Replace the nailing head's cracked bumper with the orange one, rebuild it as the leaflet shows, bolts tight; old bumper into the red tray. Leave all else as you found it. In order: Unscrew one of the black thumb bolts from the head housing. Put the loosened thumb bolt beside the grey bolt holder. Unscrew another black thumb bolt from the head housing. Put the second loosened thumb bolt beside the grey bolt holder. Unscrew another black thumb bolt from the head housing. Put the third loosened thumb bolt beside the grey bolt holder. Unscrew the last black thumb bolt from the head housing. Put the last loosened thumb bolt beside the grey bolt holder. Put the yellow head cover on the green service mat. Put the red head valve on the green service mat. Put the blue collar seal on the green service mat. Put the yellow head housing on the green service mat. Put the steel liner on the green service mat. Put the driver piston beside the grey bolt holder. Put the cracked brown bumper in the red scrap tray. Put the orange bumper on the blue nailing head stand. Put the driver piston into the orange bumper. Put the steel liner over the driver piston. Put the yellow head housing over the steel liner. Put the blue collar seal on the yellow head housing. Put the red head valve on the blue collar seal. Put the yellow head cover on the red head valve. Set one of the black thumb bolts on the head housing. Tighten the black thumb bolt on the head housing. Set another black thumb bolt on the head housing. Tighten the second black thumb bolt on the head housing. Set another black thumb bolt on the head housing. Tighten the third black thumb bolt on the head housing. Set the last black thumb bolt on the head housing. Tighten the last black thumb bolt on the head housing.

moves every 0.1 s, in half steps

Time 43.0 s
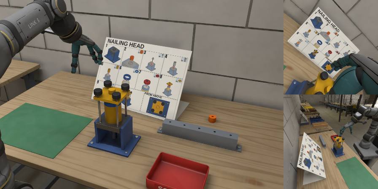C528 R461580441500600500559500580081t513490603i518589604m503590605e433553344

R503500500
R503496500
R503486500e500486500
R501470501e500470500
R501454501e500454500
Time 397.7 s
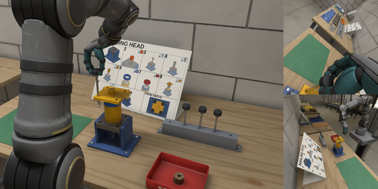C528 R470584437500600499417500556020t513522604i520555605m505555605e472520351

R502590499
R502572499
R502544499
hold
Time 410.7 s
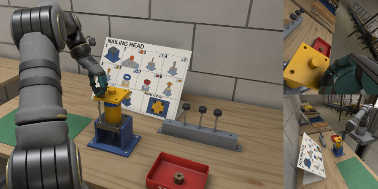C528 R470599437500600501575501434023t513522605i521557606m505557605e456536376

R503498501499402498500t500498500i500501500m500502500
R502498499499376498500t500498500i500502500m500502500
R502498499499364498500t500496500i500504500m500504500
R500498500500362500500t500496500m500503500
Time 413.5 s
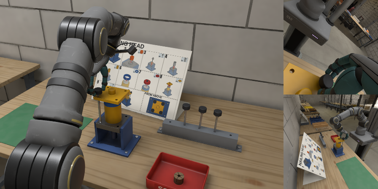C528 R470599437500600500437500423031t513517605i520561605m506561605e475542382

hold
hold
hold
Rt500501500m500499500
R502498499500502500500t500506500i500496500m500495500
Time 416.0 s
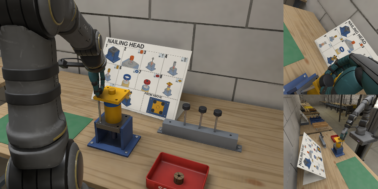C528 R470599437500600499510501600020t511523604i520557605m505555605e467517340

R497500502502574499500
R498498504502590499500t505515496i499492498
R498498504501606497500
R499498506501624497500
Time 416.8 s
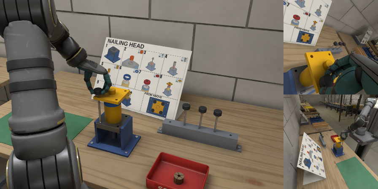C528 R470599437499600500600501503020t511523604i520556605m505555605e459523358

R500498504499644498500t506516495
R500500504499630498500
R502498503499608498500
R502498503499572498500
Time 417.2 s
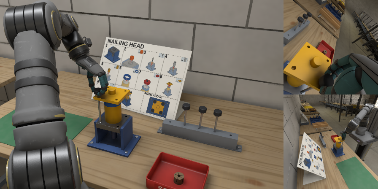C528 R470599437500600500576500435020t512523604i520557605m505555605e455535374

hold
hold
hold
R503500501
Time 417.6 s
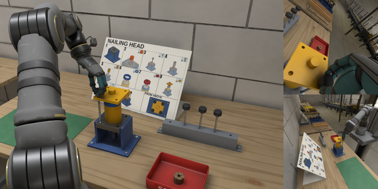C528 R469599437500600500569500428020t512523604i520557605m505556605e455538377

hold
hold
hold
R503500501500500500500
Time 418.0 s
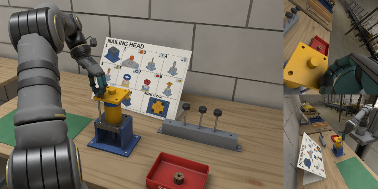C528 R469599437500600500569500428020t512523604i520557605m505555605e455537377

hold
hold
hold
hold
R504498502498486501500t502508498i499495499m500497499
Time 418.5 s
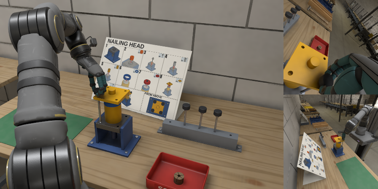C528 R469599437500600500569500427020t513523604i520557605m505555605e455537377

R504498502498468501500t500501500i500499500m500499500
R504498502500430500500t500499500i500501500m500501500
R504498502500396500500t500499500i500502500m500502500
R504498502500370500500t501498500i500502500m500502500
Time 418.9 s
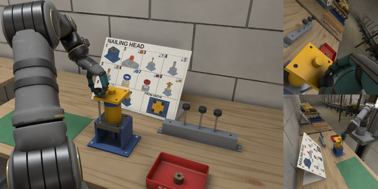C528 R470599437500600500584500446023t512521604i520558605m505557605e455532371

R503498501500362500500t500498500i500503500m500502500
R500498500500362500500t500497500i500502500m500503500
R499498498500362500500m500502500
R499498498500362500500
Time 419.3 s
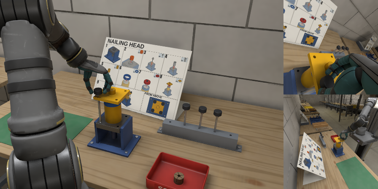C528 R470599437500600500594501534029t513518604i520561605m505560605e459522355

R502498499500364500500
R502498499501380502500m500501500
R502498499501398502500
R502498499501412502500
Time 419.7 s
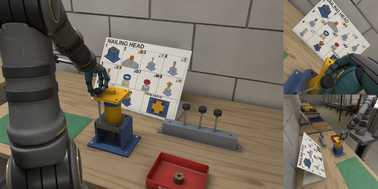C528 R469599437500600499547501588030t513518604i520561605m505561605e466518343

R503498501503418501500
R504498502503424501500m501500500
R507498503503428501500
R504500502500428500500
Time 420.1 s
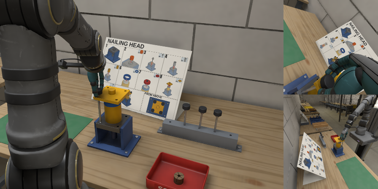C528 R470599437500600499502501600031t513518604i520561605m505561605e467517341

R504500502500418500500
R499498503501404502500
R499496503501390502500
R499496503501378502500
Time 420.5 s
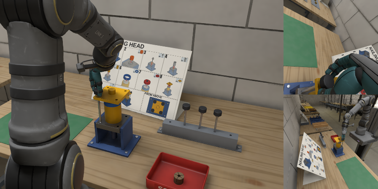C528 R470599437501600499451501587031t513518604i520561605m506561605e469519347

R501498502501368502500
R501500502501364502500
R503502501499362503500
R502502499498362501500
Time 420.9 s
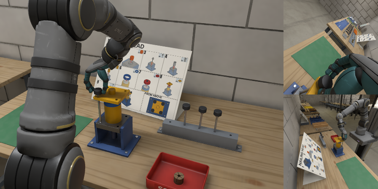C528 R470599437500600501404500526031t513518604i520561605m506561605e474525363

R502502499498362501500
R502500499500362500500
R502500499500368500500e489572577
R502500499499386498500
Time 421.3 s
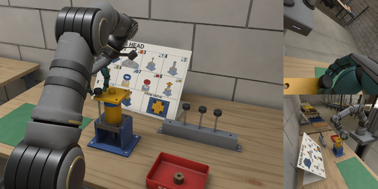C528 R470599437500600501415500447031t513518604i520561605m506561605e477538378

R502500499499414498500
R502500499499450498500
R502500499
hold
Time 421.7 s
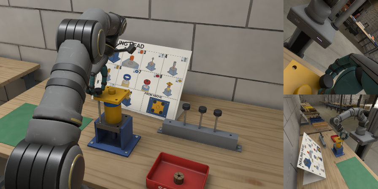C528 R470599437500600500442500419031t513518604i520561605m506561605e474543383

hold
Rt500502500i500498500m500498500
R502498499500504500500t500505500i500495500m500495500
R502498499500508500500i500495500
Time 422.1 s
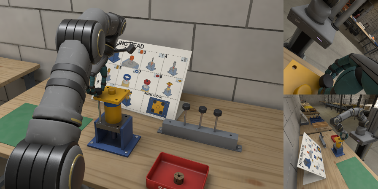C528 R470599437500600500441500419025t513520604i520558605m506558605e474543383

R502498499500516500500t500504500i500495500m500495500
R502500499500538500500t500499500i500499500m500499500
R502500499500564500500t501506499i499497499m499497499
R502500499500596500500t501513497i499494498m499495498
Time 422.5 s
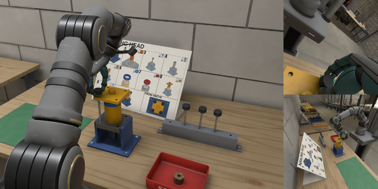C528 R470599437501600500423500437023t512521605i520557605m505556605e475541381

R500498500501622502500t502517495i499492498m499493497
R500498500501638502500
R500498500501644502500t502517495i499491498m500493498
R500498500500644500500
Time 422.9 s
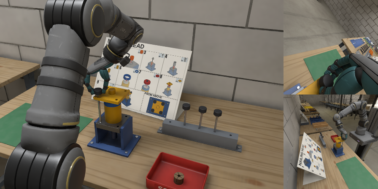C528 R470599437500600500401500513020t512522604i521555605m505555605e476529368

R500498500500644500500
R500498500500644500500
R500498500500640500500
R500498500500622500500
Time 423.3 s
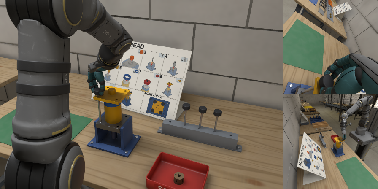C528 R470599437500600499445501583020t511522604i521555605m505555605e471520350

R500500500502600499500
R500500500502584499500t505517495m500493497
R500500500502576499500
R500500500500572500500
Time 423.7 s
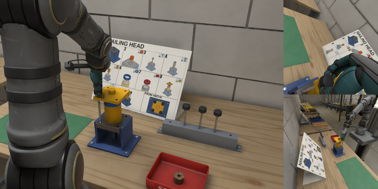C528 R470599437499600500494500600020t511523604i521555605m505555605e468517342

R498500501500570500500
R498500501499568498500
R498500501499572498500
R499500503498586497500t506516495i498491497
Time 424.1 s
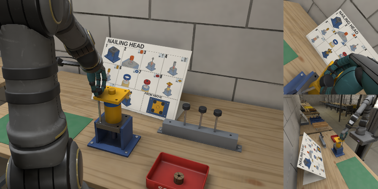C528 R470599437498600499535501594020t511523604i521556606m505556605e467517341

R499498503500604496500
R499498503500622496500
R499498503500634496500
R500498504500640496500e451538595
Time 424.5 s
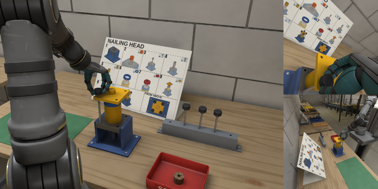C528 R470599437498600500588501547020t513523604i521556605m505556605e463519349

R500498504500644496500
R500498504498644497500
R499498503499644498500
R501498502499630498500
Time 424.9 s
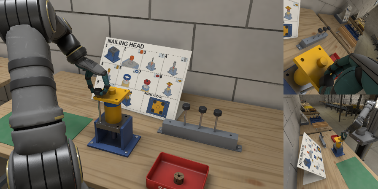C528 R470599437499600501593501463020t513523604i521556605m505555605e455529367

R501498502499612498500
R501498502497576499500
R501498502497540499500
hold
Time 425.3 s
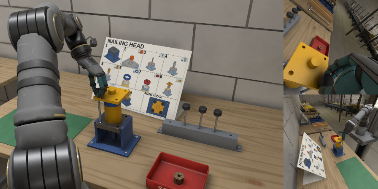C528 R470599437500600500569500428020t513523604i521556605m505555605e455537377

hold
hold
R502498503500486500500t502511498i498494499m500495499
R504498502500468500500t500502500i500499500m500499500
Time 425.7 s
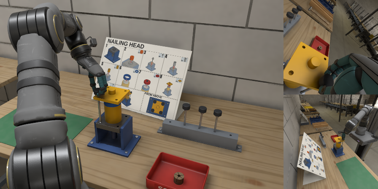C528 R470599437500600500571500430021t513523604i520557606m505556605e455537377

R503498501500430500500t500499500i500501500m500501500
R504498502500396500500t500498500i500501500
R503498501500372500500t500498500i500502500m500502500
R500498500500364500500t500498500i500503500m500502500
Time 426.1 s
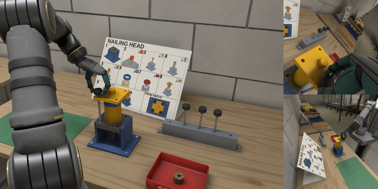C528 R470599437499600500598501483026t514520605i521558606m505558605e455529367

R500498500500362500500t500497500m500503500
R500498500500362500500
R502498499502362499500i500501500
R502500499502364499500
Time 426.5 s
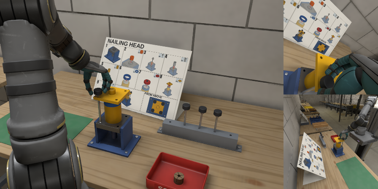C528 R470599437500600500579500561030t513518604i521561606m505561605e461520351

R502500499502380499500t499500500
R502500499501398502500
R503498501499412503500
R504498502501420502500i499500500
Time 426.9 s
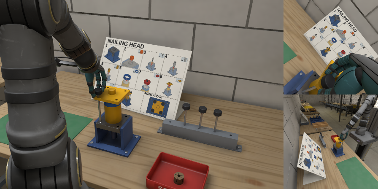C528 R469600436500600499529501596031t513518604i521561606m505561605e466517341

R507498503501426502500
R506498501502428499500
R504498502500428500500
R501498502500418500500
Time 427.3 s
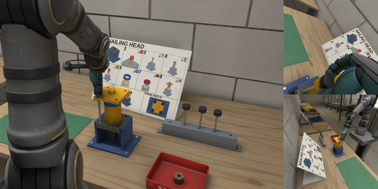C528 R470600437501600499486501599031t513518604i520561606m505561605e468517341

R499498503501404502500
R500496504502390503500
R500496504502378503500
R501498502501368502500
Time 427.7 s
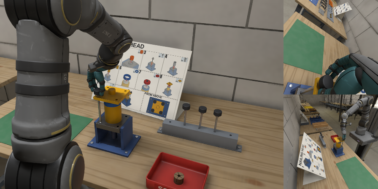C528 R470599437500600500429500570031t513518604i520561606m505561605e470520350

R500500500501362502500
R502502499500360500500
R502502499498362501500
R502502499498362501500
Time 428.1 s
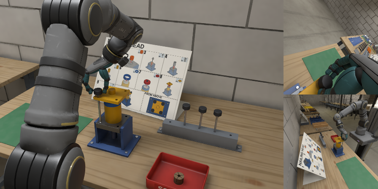C528 R470599437500600501400500495031t513518604i520561606m505561605e476528367

R503500498498362501500e501576589
R502500499500370500500
R502500499499386498500
R500500500499414498500
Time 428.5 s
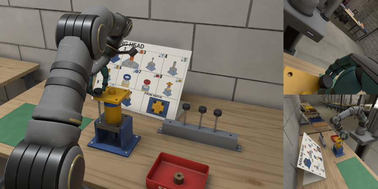C528 R470599437500600500430500428031t513518604i520561606m505561605e475540380

R502500499499450498500
hold
hold
hold
Rt500502500i500498500m500498500
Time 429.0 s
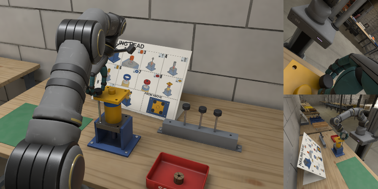C528 R470599437500600500442500419030t513518604i520561606m505561605e474543383

R502500499500502500500t500505500i500494500m500495500
R502500499500508500500t500505500m500495500
R502500499500516500500t500505500i500494500m500495500
R502498499500538500500t500499500i500499500m500494500
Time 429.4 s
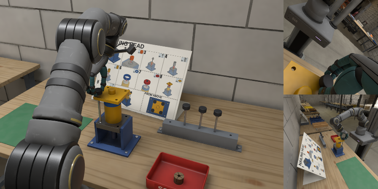C528 R470599437500600500437500422023t512521605i520557606m505556606e474543383

R503500501500564500500t501504499i500496499m500498499
R503500501500596500500t502511497i499494498m500496498
R503500501500622500500t502517495i499491497m500494496
R502498499500638500500t502517495m500493497
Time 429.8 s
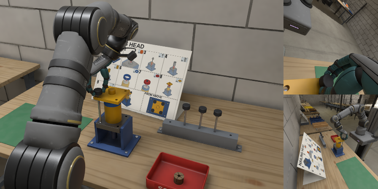C528 R470600437501600500405501469021t512522604i520555605m505555605e476536376

R502498499501644502500t502517495i499491497m500492497
R500498500501646502500
R500498500501646502500
R500498500500646500500t504517496i498492498
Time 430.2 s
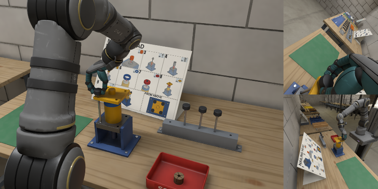C528 R470600437500600500415500553020t511522604i521555605m506555605e474523359

R502498499500640500500
R500498500500622500500
R499498498502600499500
R499500498502586499500
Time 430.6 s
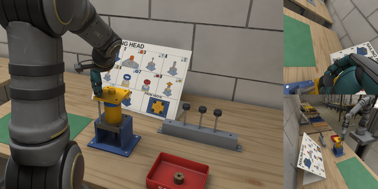C528 R470600437500600499470501596020t511522604i520555605m506555605e469518345

R499500498502578499500
R498500501500574500500
R498500501500570500500t505516495i498490497m499492497
R498500501500568500500
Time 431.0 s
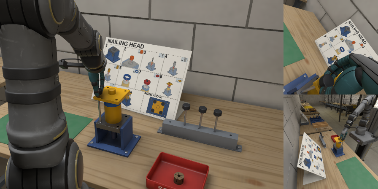C528 R470600437499600499514501599020t512523604i520556605m505555605e467517341

R498500501502572499500
R498500501501588497500
R499498503501604497500
R499498503501622497500
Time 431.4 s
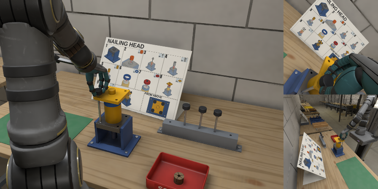C528 R470600437499600500563501578020t512523604i520556606m505555605e465518344

R499498503501634497500e456526580
R499498503500642496500
R499498503498644497500
R499498503499644498500
